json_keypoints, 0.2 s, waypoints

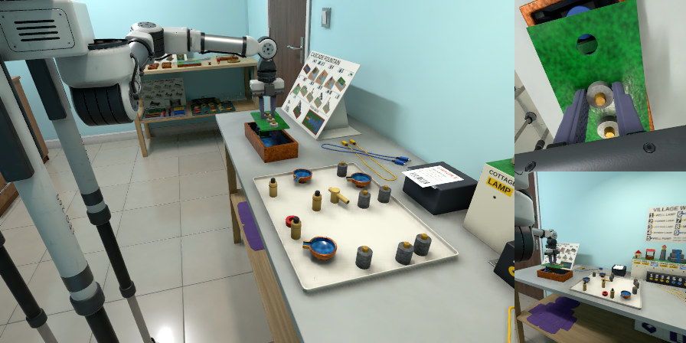R 712 289 915, 0 0 -100, 99 -16 0, 27. Base. Camera 315 -689 1262, 29 83 -48, 93 -35 -4
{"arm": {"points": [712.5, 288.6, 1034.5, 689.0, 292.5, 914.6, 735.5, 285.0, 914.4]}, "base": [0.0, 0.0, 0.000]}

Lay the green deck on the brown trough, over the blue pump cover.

{"arm": {"points": [711.1, 307.2, 1027.1, 693.1, 308.7, 907.2, 728.5, 305.5, 907.0]}, "base": [-0.1, -0.1, 0.000]}
